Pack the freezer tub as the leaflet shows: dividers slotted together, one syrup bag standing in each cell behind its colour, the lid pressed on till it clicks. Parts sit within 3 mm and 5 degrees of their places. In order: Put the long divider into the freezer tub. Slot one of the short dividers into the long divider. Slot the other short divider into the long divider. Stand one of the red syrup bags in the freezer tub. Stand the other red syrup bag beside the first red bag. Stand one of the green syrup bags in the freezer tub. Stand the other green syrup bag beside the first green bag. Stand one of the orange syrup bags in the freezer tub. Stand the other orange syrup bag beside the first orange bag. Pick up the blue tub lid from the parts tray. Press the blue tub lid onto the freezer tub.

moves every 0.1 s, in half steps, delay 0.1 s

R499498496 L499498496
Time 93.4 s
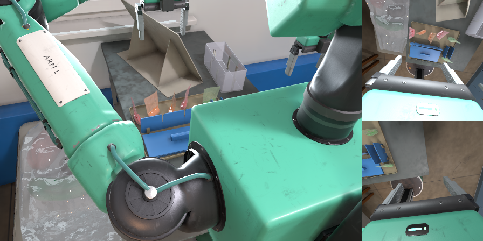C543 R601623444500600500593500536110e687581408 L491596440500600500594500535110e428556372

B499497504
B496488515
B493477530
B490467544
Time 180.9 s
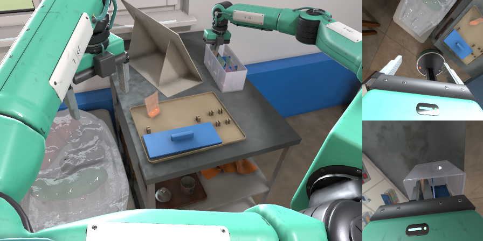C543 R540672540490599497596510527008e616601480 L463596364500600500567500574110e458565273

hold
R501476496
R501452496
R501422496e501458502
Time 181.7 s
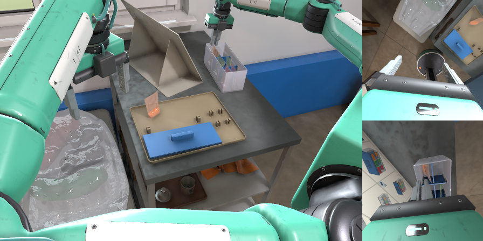C543 R540648535491600497597510523008e623588481 L463596364500600500567500574110e458564273

R499422425501520497514
R495428415499520498500
R492434410497522499500
R485444408497522499500
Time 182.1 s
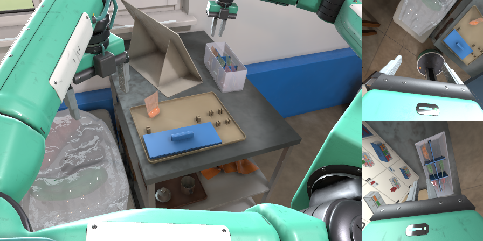C543 R539633521492600500599508510022e630582481 L463595364500600500567500574110e458564273

R480450406499520498500
R470460402499520496500e479474494
R461472401497522497500e464474493
R452486404499522498500
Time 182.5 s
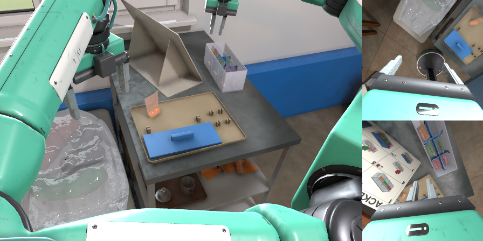C543 R535623501494600501600506494022e631576481 L463596364500600500567500574110e458564273

R443498409499520498500
R438512415497520499500
R434522421497520499500
R430532426499520498500
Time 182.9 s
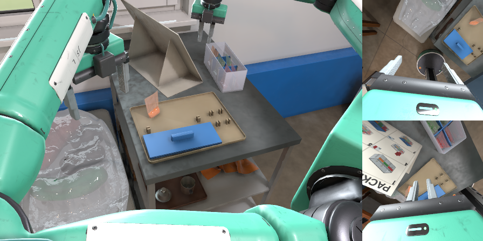C543 R522622481496600501597504477022e619573479 L463596364500600500567500574110e458565273

R428540433499520498500
R428548440499522498500e414516474
R428550446500522500500e419514470
R428554448500520500500
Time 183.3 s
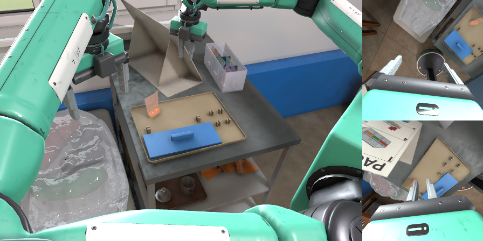C543 R506631466498600501592502462022e602576474 L463596364500600500567500574110e458565273

R428558452497520499500
R428562458497520499500
R431562462500520500500
R446548471500516500500
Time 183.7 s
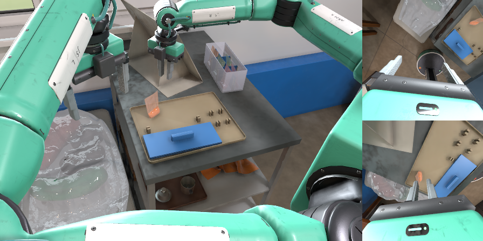C543 R489645455500600500585500447022e583582466 L463596363500600500567500574110e458565273

R467532481500510500500
R485514492501506502500
R497504499
hold
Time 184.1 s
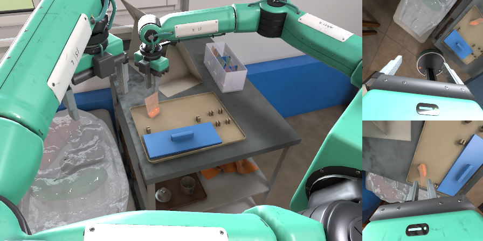C543 R480653450501600500580499440022e574587460 L463596363500600500567500574110e458565273

hold
hold
hold
R504498501
R505498503
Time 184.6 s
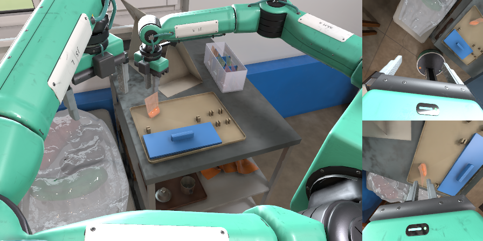C543 R480653450500600500580500440022e574587460 L463596363500600500567500574110e458565273

hold
R504498501
hold
hold
R505508503500496500500
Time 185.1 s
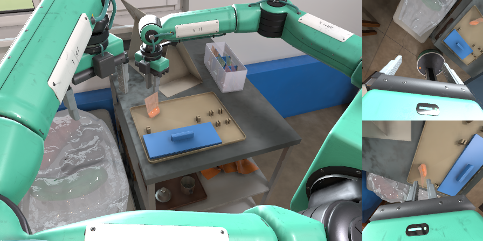C543 R480653451500600500580500440022e574587460 L463596363500600500567500574110e458565273

R506524504500492500497
R505546503500494500500
R503558501500498500497
R503562501
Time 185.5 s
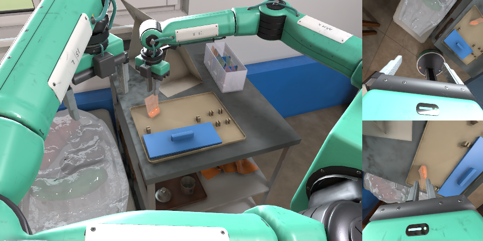C543 R481659451500600500582500443019e574590460 L463596363500600500567500574110e458565273

R504556501501500502497
R504538499
R504518501500500500497
R502506499
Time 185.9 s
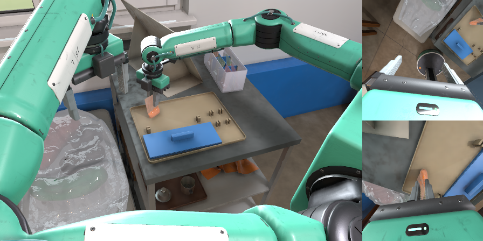C543 R481671451500600500582500443013e573596460 L463596364500600500567500574110e458565273

R502502499500500500497
hold
R504498501501500502497
hold
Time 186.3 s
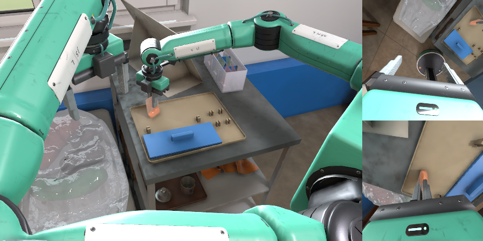C543 R481672451500600500582500443004e573597459 L463596363500600500567500574110e458565273

R503496501500500500500
hold
R502498499
R504498499500500500509
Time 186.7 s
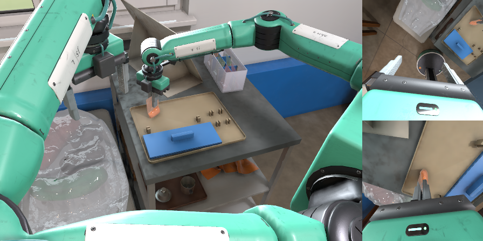C543 R481672451500600500582500443002e573597460 L463596363500600500567500574110e458565273

hold
hold
R503486501
R503468501
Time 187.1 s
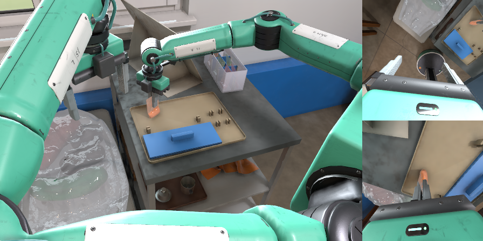C543 R481672451500600500582500443002e573597460 L463596363500600500567500574110e458565273

R505442503501496502500
R512420504500492500500
R523406512500488500500
R533406519500484500500
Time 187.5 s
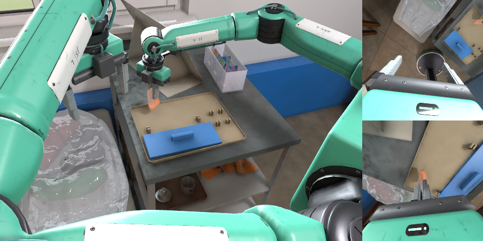C543 R481660452500600500584500446002e575591461 L463596363500600500567500574110e458565273

R544410526500482500500
R553418533499482498500e544454524
R561424539499482498500
R568432541500482500500
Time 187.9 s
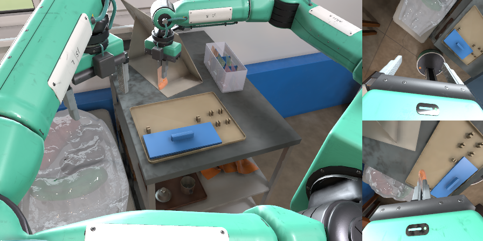C543 R490641458500600500590500457002e585580467 L463596363500600500567500574110e458565273

R574442545498484501500
R577448549499484498500
R577458555499482498500
R575468562500482500500
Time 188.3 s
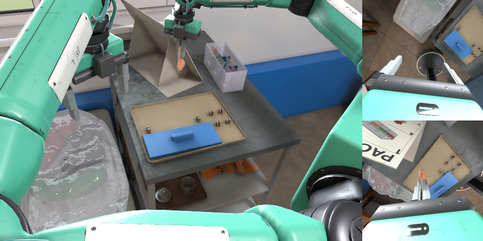C543 R506628468500600500595500469002e601574474 L463596364500600500567500574110e458565273

R573478569500482500500
R570486574499484498500
R565496578499484498500
R562504581502482499500e547506510
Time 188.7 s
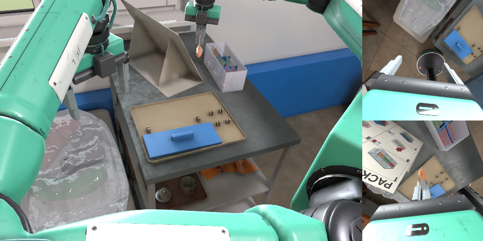C543 R522622483500600500598500483002e617574478 L463596364500600500567500574110e458565273

R558512582502482499500e542508507
R555516583500482500500e532516507
R551524584500484500500e523518505
R549528585502484499500
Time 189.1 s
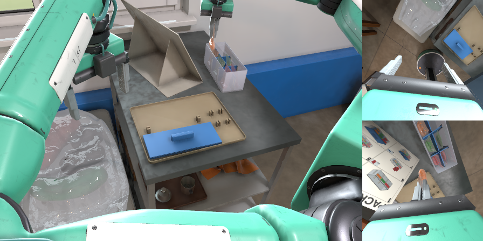C543 R534625502500600500600500497002e627576480 L463596364500600500567500574110e458565273

R545530586502482499500
R540532584500482500500
R540536584500484500500
R537538582502484499500
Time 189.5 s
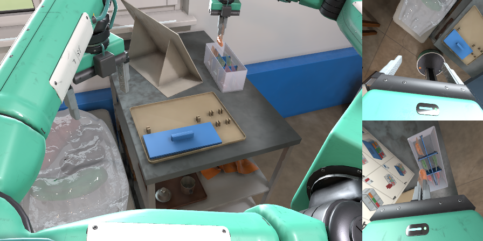C543 R544632521500600499600500510002e630580481 L463595364500600500567500574110e458565273

R534538579502482499500
R527534569503482501500
R520526548503488501500
R513514527502492499500
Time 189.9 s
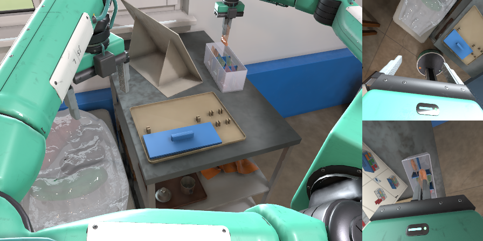C543 R552641539500600499597501523002e627585481 L463596364500600500567500574110e458565273

R506504511
R501498502
hold
hold
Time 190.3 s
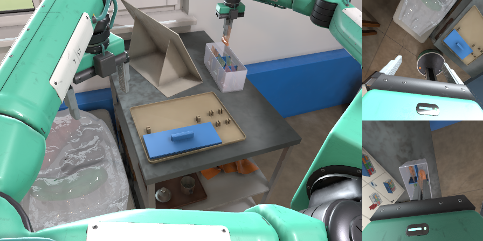C543 R553643543500600500596500526002e625587481 L463596364500600500567500574110e458565273

hold
hold
R499498496
R498496494
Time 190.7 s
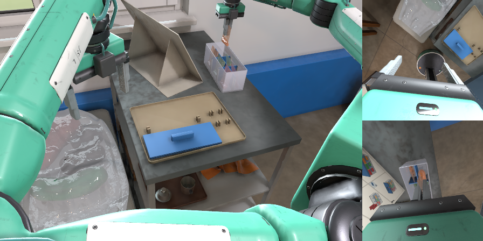C543 R553643543500600500596500526002e625587481 L463596364500600500567500574110e458565273

hold
hold
hold
R504510499501498497500
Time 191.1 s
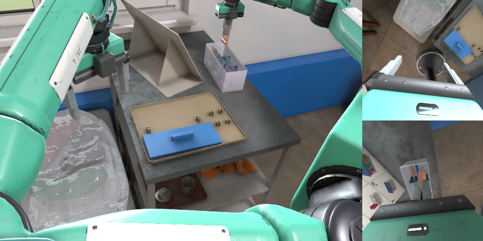C543 R553643543500600500596500526002e625587481 L463596364500600500567500574110e458565273

R504526499503498495500
R504548499502500493500
R504564499502500493500
R503572497503500495500
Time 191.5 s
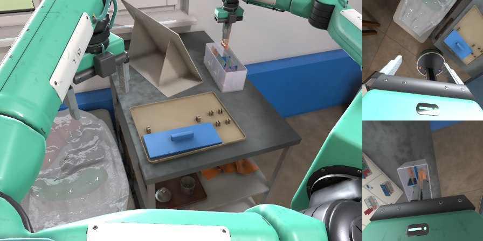C543 R553649543503600501596497527002e623589481 L463595364500600500567500574110e458565273

R503572497503500495500
R504566499502500493500
R504556499502500493500
R503538497
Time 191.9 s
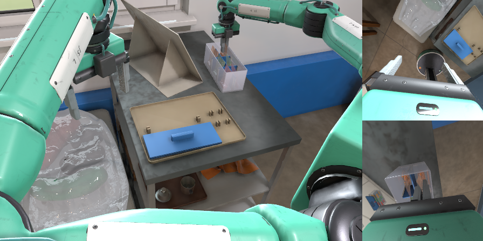C543 R554666543508600502596492527002e620596481 L463595364500600500567500574110e458565273

R501520497502500499510
R501504497501500502507
R501498497
R501498497500500500500
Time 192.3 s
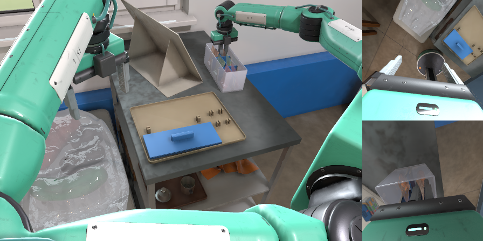C543 R554672543509600503596490527008e618599480 L463596364500600500567500574110e458565273

R501498497
hold
hold
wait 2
R501478497
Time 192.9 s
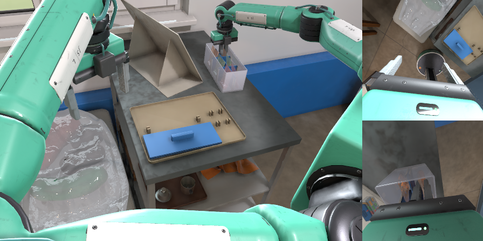C543 R554672543509600502596490527008e618599480 L463596364500600500567500574110e458565273

R501456497
R501428496e499464503
R498412488500502500500
R492414463500510500500
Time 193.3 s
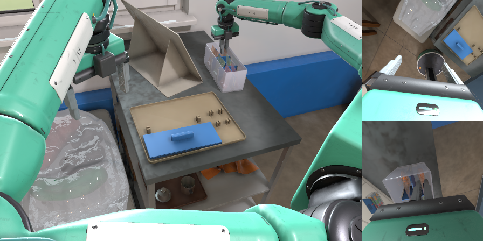C543 R554663543509600503596490527008e620594481 L463596364500600500567500574110e458565273

R486434433501518502500
R482460411499526503500
R478482402499530503524
R473496399499532503500
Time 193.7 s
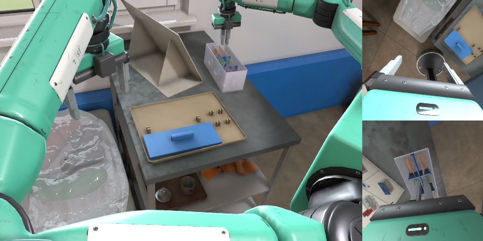C543 R551649531509600502599491514008e628587482 L463595364500600500567500574110e458565273

R473502397499534503500
R473504397499534503500
R471504398499532503500e494498500
R467504399499532503500e485492499
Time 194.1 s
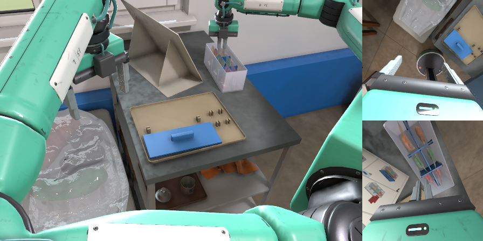C543 R545649509507600500599493489008e632586482 L463596364500600500567500574110e458565274

R465502400499532503500
R464502402499534503500
R462502403499534503500
R462504403501532502500
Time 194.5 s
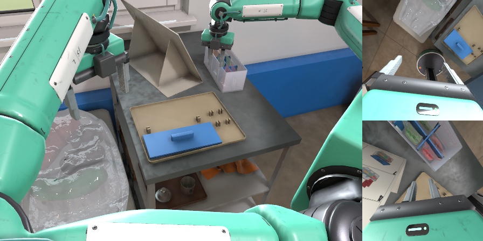C543 R536650484505600498592495462032e627585481 L463596364500600500567500574110e458565273

R463502405501532502500
R461502406501532502500
R459502406501532502500e444496489
R457502407501532502500e443494487
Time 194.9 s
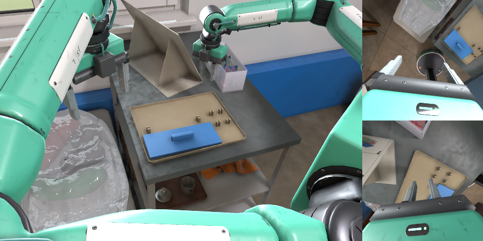C543 R528651466504600498582496443032e619585480 L463596364500600500567500574110e458565273

R455502407501532504500e436498483
R455502407501532504500e432500480
R456502409501532502500e434500477
R454502410501532502500e427500471
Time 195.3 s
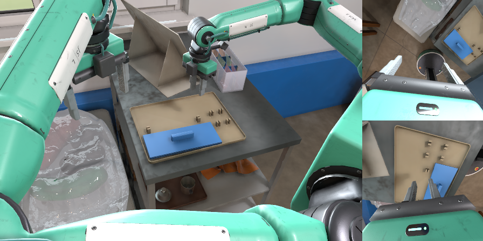C543 R518651445502600499565498424032e606584477 L463596364500600500567500574110e458564273

R454502412501532502500
R452502412501534502500
R456502416501532502500
R466500433501524502500
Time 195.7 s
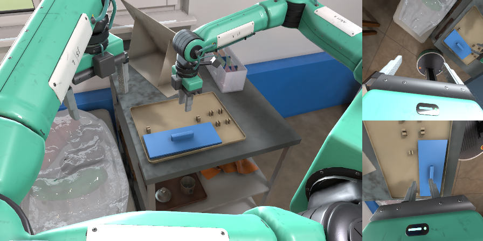C543 R507652426501600499544499410032e589583470 L463596364500600500567500574110e458565274

R477500455501516502500
R491500478501508502500
hold
hold
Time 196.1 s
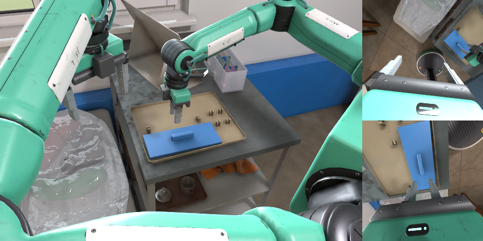C543 R501653415500600500532500405032e580584465 L463596363500600500567500574110e458565274

hold
hold
hold
R503498503
hold
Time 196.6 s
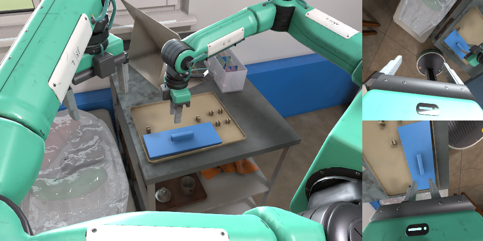C543 R501653415500600500532500405032e581584465 L463596363500600500567500574110e458565274

R505500503
hold
hold
R502498499
R509506501
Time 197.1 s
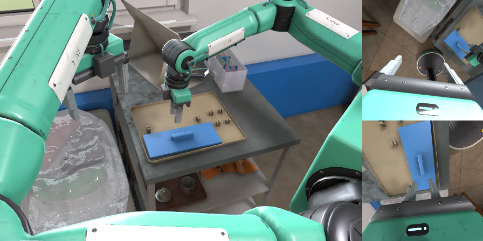C543 R502653415500600500532500405032e581584465 L463596363500600500567500574110e458565274

R521522506
R530546509
R535570510
R528582510
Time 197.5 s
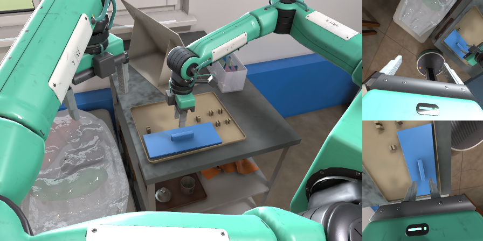C543 R506661417500600500532500405032e583586467 L463596363500600500567500574110e458565274

R516582505e500540500
R509566501
R504540501500500500500
R502520499
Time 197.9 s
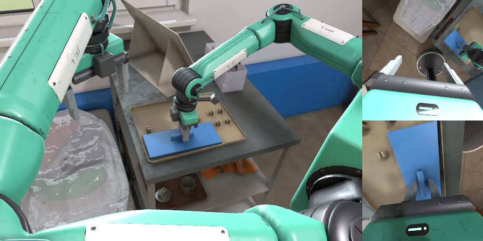C543 R509677418500600500532500405032e585595468 L463596363500600500567500574110e458564273

R502506499
hold
R502498499500500500468
hold
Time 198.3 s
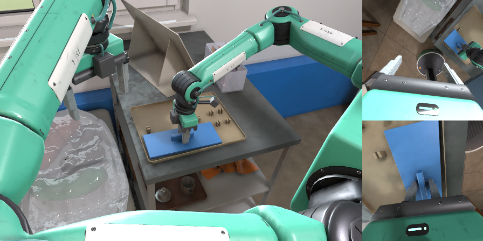C543 R509679418500600500532500405031e584596468 L463596363500600500567500574110e458565273

hold
hold
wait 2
R503478501
R503454501
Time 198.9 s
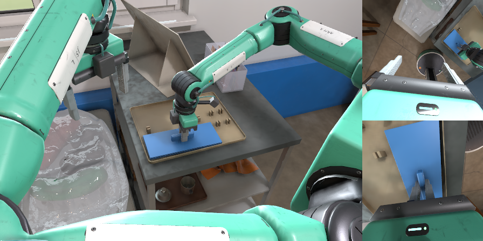C543 R509678418500600500532500405013e584596468 L463596363500600500567500574110e458565273

R504428501500494500500
R506408504500488500500
R512404511500478500500
R517406520500468500500
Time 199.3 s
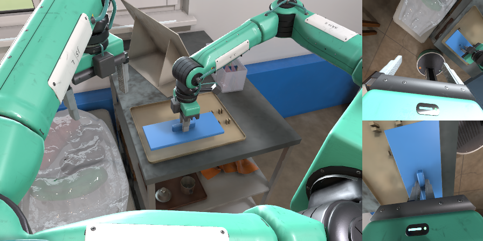C543 R509665418500600500536500407013e586589469 L463596363500600500567500574110e458565273

R527412531500464500500
R537422543500464500500
R543436555500464500500
R550450564499464498500e567478524
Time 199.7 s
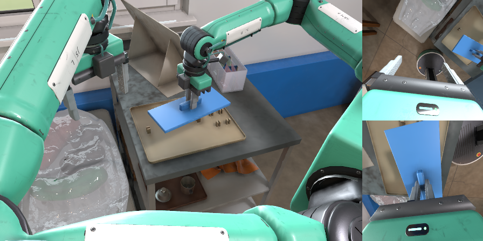C543 R514645425500600500559500420013e596580473 L463596363500600500567500574110e458565273

R555464572499464498500e573486524
R556478576500464500500e577498523
R550486581500466500500
R543490587502464499500
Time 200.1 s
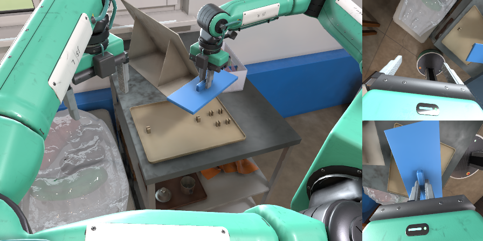C543 R526637440500600500579500439013e613577478 L463596364500600500567500574110e458565273

R534494590502464499500
R527500590500464500500
R520502594500464500500
R514504594502464499500
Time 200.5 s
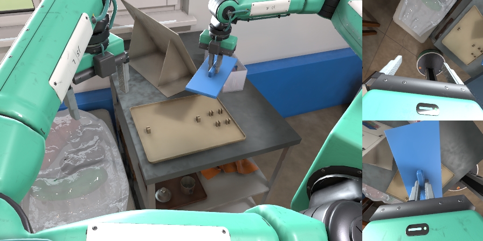C543 R534637463500600500594500467013e628580481 L463596364500600500567500574110e458565273

R510506594502464499500e509504501
R505508593502464499500
R501508594500464500500
R499512595500464500500
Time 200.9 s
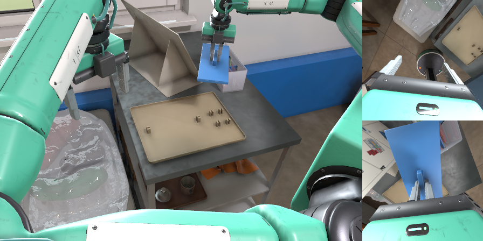C543 R535638482500600500600499491013e630581481 L463596364500600500567500574110e458565273

R496514592503464501500
R493514589503464501500
R493510570502472499500
R495506548502482499500
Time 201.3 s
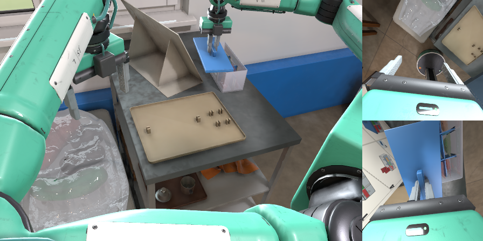C543 R534642503500600499598500519013e627584481 L463596364500600500567500574110e458565273

R497500522503490501500
R499498504
hold
hold
